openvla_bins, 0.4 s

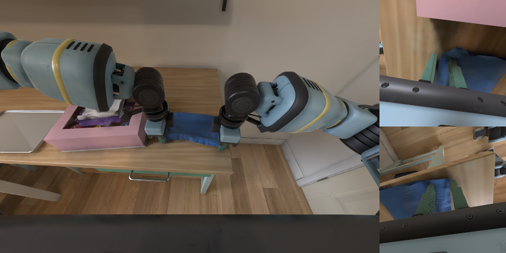R 111 57 444, -1 61 79, -11 79 -61, 30. L -93 37 459, 1 61 79, 5 -79 61, 23. Base. Head 0 52. Camera 402, 0 -62 -79

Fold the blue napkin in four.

128 130 131 128 128 128 70 128 130 131 128 128 128 54 128 128 128 128 128
